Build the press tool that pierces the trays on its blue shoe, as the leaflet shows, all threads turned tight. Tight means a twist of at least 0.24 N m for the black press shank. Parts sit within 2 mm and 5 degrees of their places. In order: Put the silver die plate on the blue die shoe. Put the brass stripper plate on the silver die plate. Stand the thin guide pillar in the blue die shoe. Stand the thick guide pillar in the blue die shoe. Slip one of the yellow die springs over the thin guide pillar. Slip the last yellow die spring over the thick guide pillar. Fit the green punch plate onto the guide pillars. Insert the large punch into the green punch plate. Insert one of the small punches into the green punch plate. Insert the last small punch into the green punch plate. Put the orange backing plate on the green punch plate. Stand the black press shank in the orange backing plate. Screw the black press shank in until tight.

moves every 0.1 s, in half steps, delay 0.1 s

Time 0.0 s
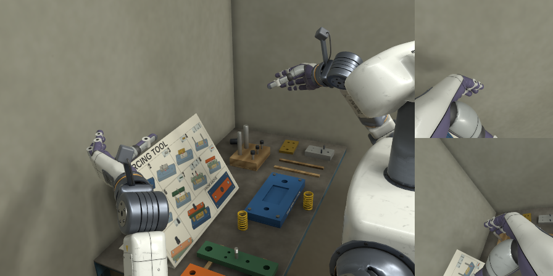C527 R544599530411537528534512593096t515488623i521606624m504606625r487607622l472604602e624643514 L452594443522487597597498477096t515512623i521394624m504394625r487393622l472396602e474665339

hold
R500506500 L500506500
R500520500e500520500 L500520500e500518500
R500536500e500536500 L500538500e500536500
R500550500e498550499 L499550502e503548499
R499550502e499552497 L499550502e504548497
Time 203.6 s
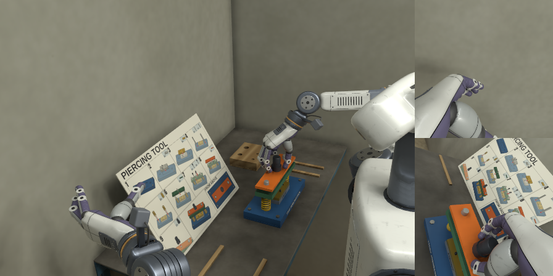C527 R546670531500600500412500453038t515520625i524572625m506573625r490541566l479540559e641618517 L447609417496487599600498504096t515512623i521394624m504394625r487393622l472396602e495680322

R500500500500382500500l500499501
R500500500500382500500
R500500500501382499500
R500502500501382499500
R500502500501380499500
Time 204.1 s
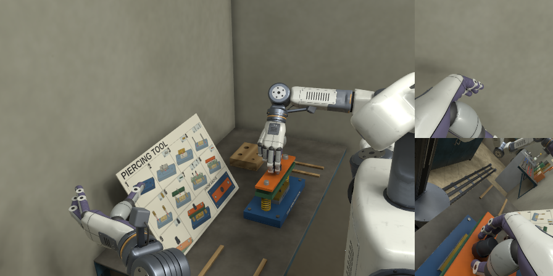C527 R546669531499600500486500401038t515520625i524572625m506573625r490540566l478539560e619625531 L447609417496487599600498504096t515512623i521394624m504394625r487393622l472396602e495680322

R501502501501398499500
R501500501501436499500
R501500501501470499500e479500505
R501502501501486499500e490498502
R503502500501488499500e494500500
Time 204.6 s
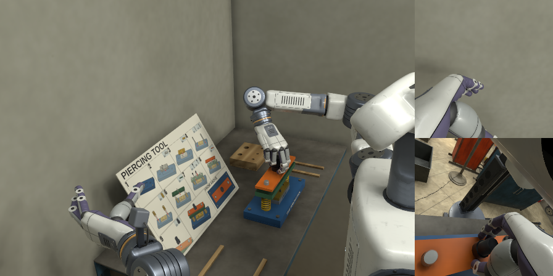C527 R546669531499600499547500412038t515520625i524572625m506573625r490540566l478539560e608627534 L447609417496487599600498504096t515512623i521394624m504394625r487393622l472396602e495679322

R501502501501490499500e494480500 Le499500499
R500500500500488500500e494474500 Le497500497
R499500499500486500500e493470499
R497498500500484500500t500501500e489468500
R496498499500482500500e486464500
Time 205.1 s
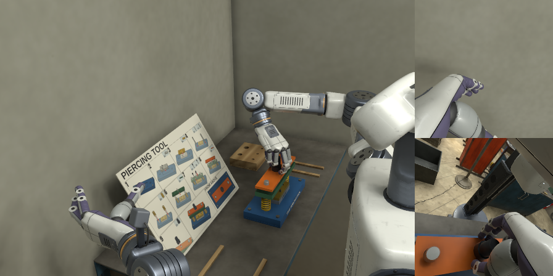C527 R546670532500600500553500415038t515520625i524572625m506573625r490540566l478539560e607625534 L447609417496487599600498504096t515512623i521394624m504394625r487393622l472396602e495679322

R494500497500480500500e486470500
R494500497500480500500e489478500
R497498497500484500500e487488502
R500500500500488500500e494490500
R501500501500488500500
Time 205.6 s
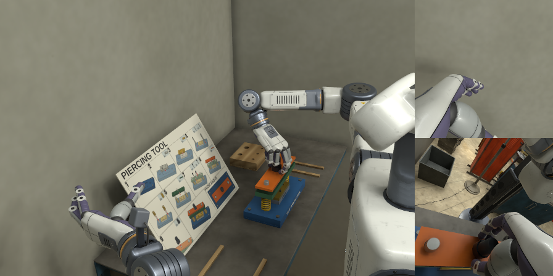C527 R546669531500600500564500423037t515521625i524572625m506573625r490540566l478539560e605620534 L447609417496487599600498504096t515512623i521394624m504394625r487393622l472396602e495679322

R500500500500488500500
R499500499500488500500
R499500499500488500500e490478499
R500500500500488500500
R500500500500488500500e491476497
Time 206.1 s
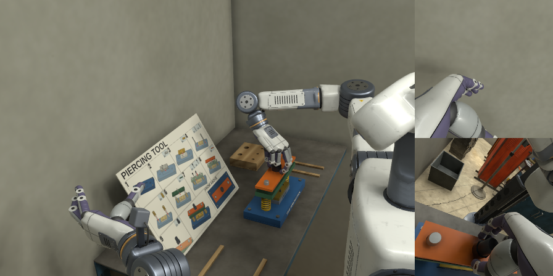C527 R545670531500600500572500430037t515521625i524572625m506573625r490540566l478539560e603616534 L447609417496487599600498504096t515512623i521394624m504394625r487393622l472396602e495679322

R500502500500490500500
R500500500
hold
hold
hold
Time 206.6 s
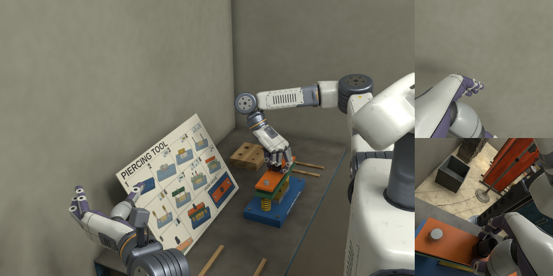C527 R546670531500600500575500434037t515521625i524572625m506573625r490540566l478539560e602614534 L447609417496487599600498504096t515512623i521394624m504394625r487393622l472396602e495679322

R499500501500506500500t500506500i500495500m500490500e499490499
R499500501500518500500e501480496
R499500501500554500500i500495500m500495500e515466490
R500500500500590500500t499500500i500495500e536458482
R501498501500610500500t501511498i499495499m500494498l501500499
R501498501500616500500t502521494i499491498m500488496r500500497l501500497e556430462
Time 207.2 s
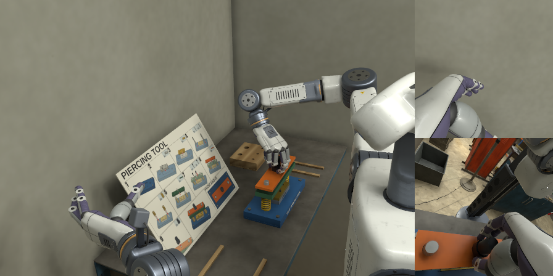C527 R545670531500600500539500408027t515525625i524567626m506567626r490540566l478539560e609605530 L447609417496487599600498504096t515512623i521394624m504394625r487393622l472396602e495679322

R501500501500616500500t502523492i498490496m500487495
R501500501500618500500t502522492i498489496r500500497l501500497e580462454
R503498500501618501500t502522492m499486494r500500497l501501497e599496454
R503498500501618501500t502520493i498490497m499487495e604510450
R503498500500618500500t502517495i499492498m500489496r500500497l500500498e594500443
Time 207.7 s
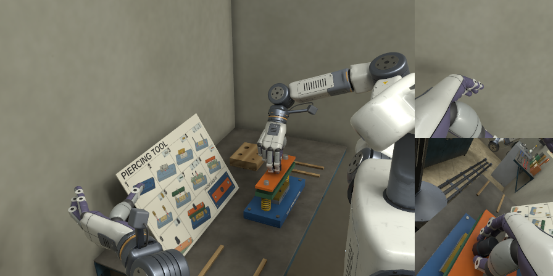C527 R546670531500600500440500420023t515528624i524566625m506566626r490540561l479539555e629597519 L447609417496487599600498504096t515512623i521394624m504394625r487393622l472396602e495679322

R501498499500618500500t502519494i499490497m500488495r500501497l500500498e571470435
R501498499500618500500t502522493i499489497m500486495l500500498
R501498499500612500500r500501498l500501498e480372423
R500498497503586500500i498489497r500501498
R500498497503556500500t501521493l500501499e445408456
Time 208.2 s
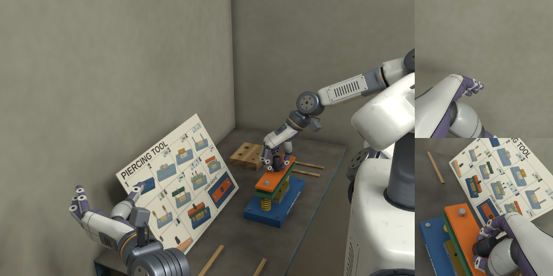C527 R546670531499600499401500515023t515529624i525566625m506567626r490541558l479540552e633577502 L447609417496487599600498504096t515512623i521394624m504394625r487393622l472396602e495680322

R500498497501538499500t501520494i498490497r500501499l500501499
R501498499500534500500t502515496i498493498m500490496r499501499e446442473
R501498499501530499500t502513496i498494498l500501499e444450474
R501498499501522499500t502515496i498493498r499501499e461468482
R501498499499512499500t501518494i499492497m500488495r500501499
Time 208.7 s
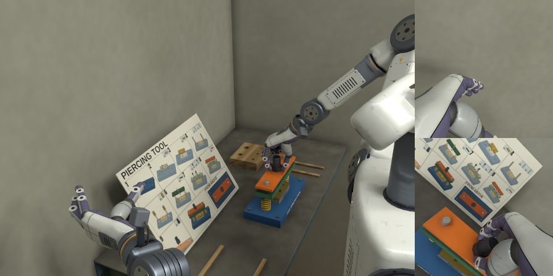C527 R546670531499600500409499541024t515528624i524566625m506566626r490542556l478542551e620564495 L447610417496487599600498504096t515512623i521394624m504394625r487393622l472396602e495680322

Rt501517495i499492498m500489496
Rt501514496i499494498m500490496
Ri499493498
hold
Rt501515496
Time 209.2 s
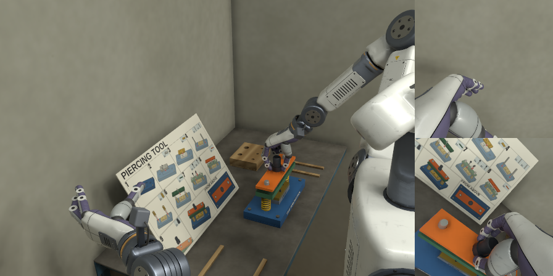C527 R546670531500600499410500544024t515528624i524566625m506566626r490543556l478542551e620564495 L447609417496487599600498504096t515512623i521394624m504394625r487393622l472396602e495679322

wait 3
R501496499
hold
hold
R499496499503494500500t501508498i499496499m500494498
R499494499503486500500t500501500i500499500m500499500
R500494500501470499500t500498500i500502500m500502500
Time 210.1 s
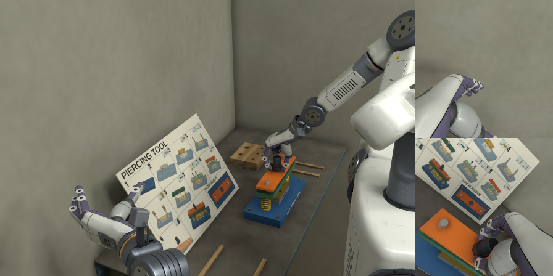C527 R546669531500600501408500538026t515526625i524566625m506567626r490543556l478542551e623566496 L447610417496487599600498504096t515512623i521394624m504394625r487393622l472396602e495679322

R501496501500454500500t500497500i500505500m500504500e606616546
R501498501500444500500t500495500i500507500m500507500r500499502l500499501
R500502500500436500500t500495500i500504501m500505500r500499504l500498504e558620547
R496502499499418499500t500497500r500498507l501497504
R496500499499400499500i499500500l501499505
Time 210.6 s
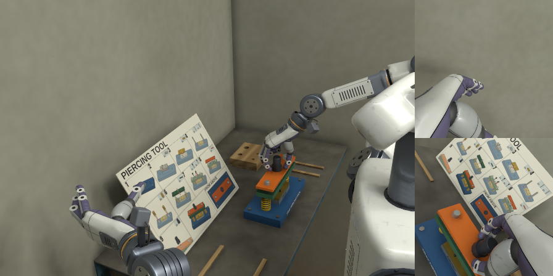C527 R546669531500600500402500480037t515521624i524572626m506573626r490541561l478539554e642596508 L447609417496487599600498504096t515512623i521394624m504394625r487393622l472396602e495679322

R500500500500390500500r500500503
R501500501501388499500r500500502l500500502
R500500500501386499500i500501500r500500502l500500502
R499500499500388497500r500500502
R500502500500390497500r500500502l501500502e415538551
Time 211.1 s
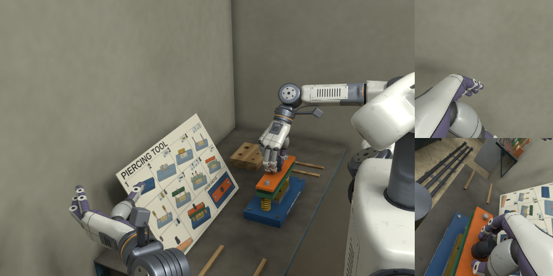C527 R545669531499600501464500407038t515520624i523573625m506573626r490541565l478539558e629616525 L447609417496487599600498504096t515512623i521394624m504394625r487393622l472396602e495679322

R501502501500390497500
R501502501500390497500
R500502500500396497500
R500502503501432499500
R501500501501466499500
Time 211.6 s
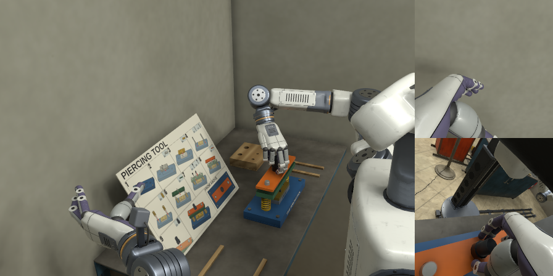C527 R545669531499600500541500409038t515520624i523573625m506573626r490541566l479539559e610626533 L447610417496487599600498504096t515512623i521394624m504394625r487393622l472396602e495680322

R503500500501484499500
R503502500501488499500
R500502500501488499500e492498500
R500500500501488499500e492498500
R501500501500488500500e494476500 Le500498497
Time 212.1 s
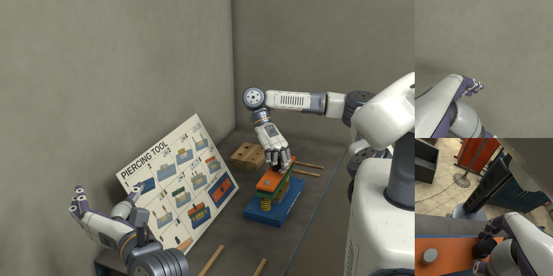C527 R546669531500600501550501414038t515520624i523573625m506573626r490541566l479539559e607626534 L447609417496487599600498504096t515512623i521394624m504394625r487393622l472396602e495679322

R501500501500488500500e494466497
R500500500500486500500e493462499
R496498499500482500500e486466500
R494498497500482500500e482474502
R497500497500482500500e484486502
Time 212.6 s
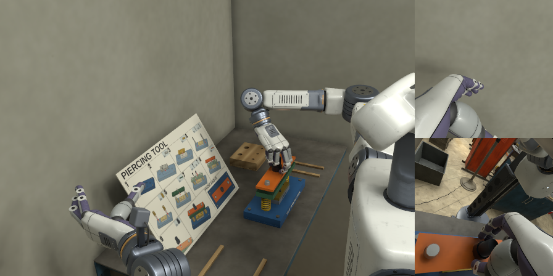C527 R546669531500600501560500420038t515520624i523573625m506573626r490541566l479539559e606621534 L447609417496487599600498504096t515512623i521394624m504394625r487393622l472396602e495679321

R499500499500486500500e494490500
R500500500500488500500
R500500500500488500500e492488500
R500500500500488500500
R500498500500488500500
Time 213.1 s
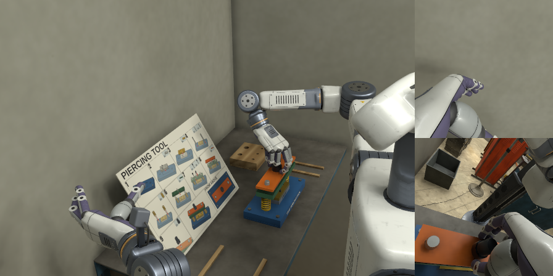C527 R546669531500600501569501427038t515520624i523573625m506573626r490541566l479539559e604618534 L447609417496487599600498504096t515512623i521394624m504394625r487393622l472396602e495679321

R500500500500490500500
R500500500500494500500
hold
hold
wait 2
R499502501
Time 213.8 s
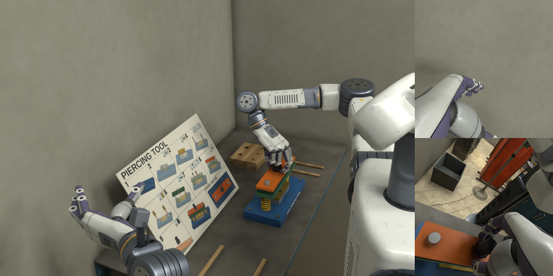C527 R546669531500600500572500430038t515520624i523573625m506573626r490541566l479539559e604617534 L447609417496487599600498504096t515512623i521394624m504394625r487393622l472396602e495679321

hold
hold
R500500500
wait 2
R500500500500506500500t500505500i500495500m500494500e501494499
R499500501500516500500e503486497
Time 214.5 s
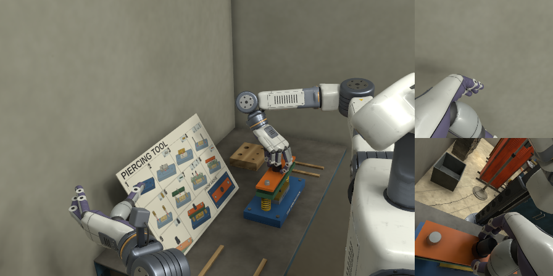C527 R545669531500600500570500428033t515523624i523570625m506570626r490541566l479539559e604617534 L447609417496487599600498504096t515512623i521394624m504394625r487393622l472396602e495679321

R499500501500544500500t500505500i500495500m500494500e513458490
R500500500500572500500t500505500i500495500m500494499e526436481
R501500501500588500500t500504500i500499500
R503500503501596501500t501503499i500498499m500498499
R501500501500598503500t502515496i499493498m500493497r500500498l500500499
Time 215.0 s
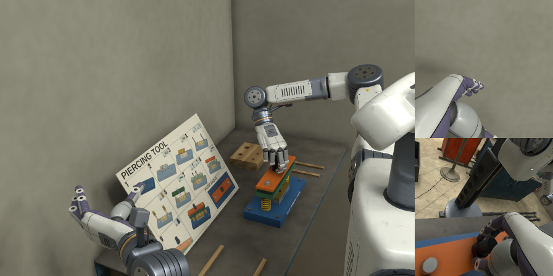C527 R545670531500600501518501402026t514526625i524567626m506567626r490541566l479539559e611604529 L447609417496487599600498504096t515512623i521394624m504394625r487393622l472396602e495679321

R503500500500602503500t503525491i498487496m499487494r500500497l500500497e563446458
R503498500500604500500t504528489i498485495m499484493e574476460
R503498500500602500500t503525491i498488496m499486494r500500497l501501497e585500460
R501498499500602503500t503521493i498489497m500487495r500500497e588504454
R501498499501602501500t503518495i499491498m500488496l501501498e579494449
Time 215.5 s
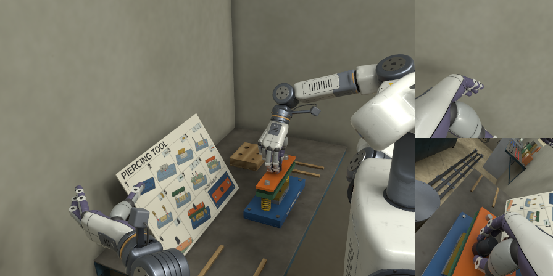C527 R546670531500600501433501426023t515528624i524566625m506566625r490541561l479540555e630598519 L447609417496487599600498504096t515512623i521394624m504394625r487393622l472396602e495679321

R501498499500604500500t503520493i499490497r500500497l500500498
R501498499500604500500t503521493i498489497m499487495l500500498e542450438
R501498499501600501500t503523492i498488496m499486494r500501497l500500498
R500498497501596501500t503521493i498489497m499487495l500501498
R500498497501576501500r500501498
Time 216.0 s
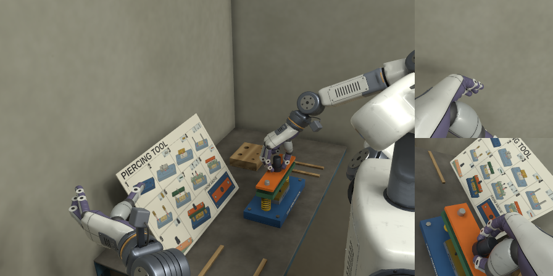C527 R546670531500600500401500514023t515528624i524566625m506566626r490541557l479541552e636582503 L447609417496487599600498504096t515512623i521394624m504394625r487393622l472396602e495679321

R499498499501540499500
R499498499501512499500
Rt502518495i499491498m500489496r499501499l500501499
Rt502513496i499494498m500492496
Rm500491497
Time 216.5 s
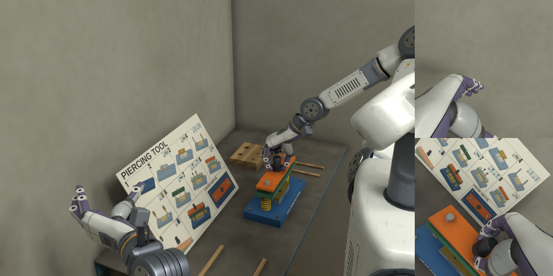C527 R546670531500600501403500525024t515528624i524566625m507566625r490542556l478542551e629573499 L447609417496487599600498504096t515512623i521394624m504394625r487393622l472396602e495679321

Rt502513497m499492497r500501499
Rt502515496i499493498m499491497
R501496499t502518495i499492498m499490496r500501500
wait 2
R499496499500494500500t501510498i499495499m500494498
R499496499500486500500t500501500i500499500m500499500e531538516
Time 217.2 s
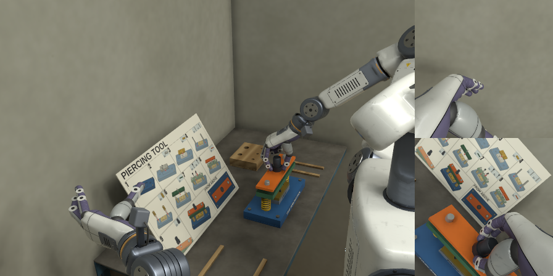C527 R546669531500600501402500522024t515527624i524566625m506566626r490543556l478542551e630573500 L447609417496487599600498504096t515512623i521394624m504394625r487393622l472396602e495679321

R499498499500466500500t500498500i500502500m500502500
R500498500500446500500t500497500i500504500m500504500
R500500500500434500500t500495500i500506500m500507500r500499501l500499501
R499500501499420499500t499495500m500506500r500498504l500498504
R497500500499408499500t500497500m500503500r500497506l501497504e482588560
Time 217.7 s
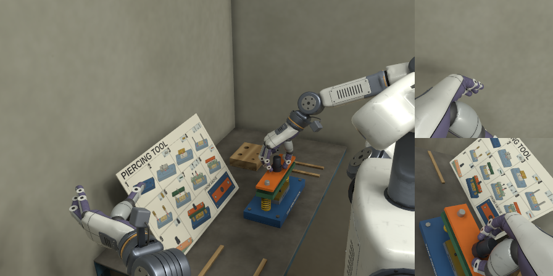C527 R546669531500600501405500467037t515521624i524572625m506573626r490541558l478540553e641598510 L447609417496487599600498504096t515512623i521394624m504394625r487393622l472396602e495679321

R499500499500398500500r500497504l501498505
R500500500501398499500r500499505
R500500500500394497500r500501504
R500502500500394497500r500501504l500500502
R500502500500396497500r500500502
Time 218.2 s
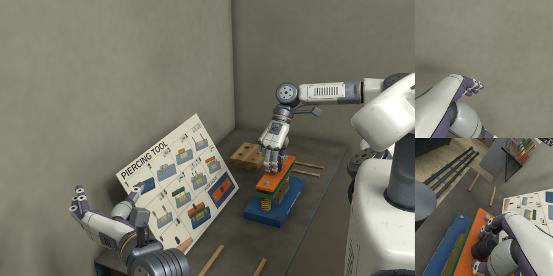C527 R546669531499600501460500408038t515520624i524572625m506573626r490540565l479539557e627614526 L447609417496487599600498504096t515512623i521394624m504394625r487393622l472396602e495679321

R500502500500398497500l500500502
R500502500500398497500
R500502500500402497500
R500502500501428499500
R500502500501464499500
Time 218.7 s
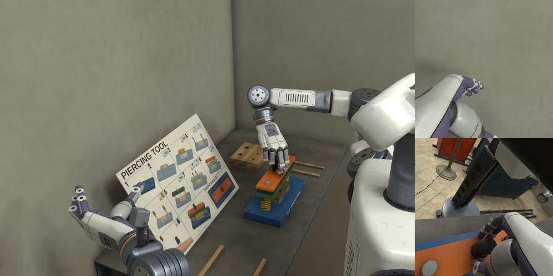C527 R545669531499600500541500409038t515520624i524572625m506573626r490540566l478539559e609626534 L447610417496487599600498504096t515512623i521394624m504394625r487393622l472396602e495679322

R503500500501484499500
R503500500501490499500e492496500
R503500500501490499500e494486500 Le502502504
R500502500500488500500e494482500 Le500502506
R501500499499488499500e493482499
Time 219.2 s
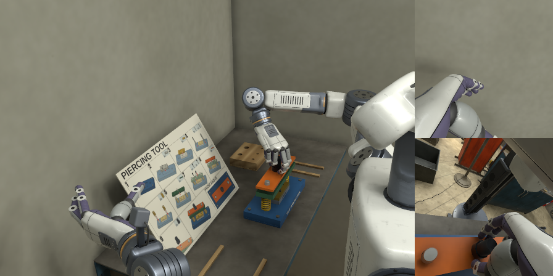C527 R546669531500600501552501414038t515520624i524572625m506573626r490540566l478539559e608625534 L447609417496487599600498504096t515512623i521394624m504394625r487393622l472396602e495680322

R500498500500488500500e492478500
R500500500500488500500e492480500
R499500499500488500500e492484500
R499500499500488500500e492488500
R500500500500488500500
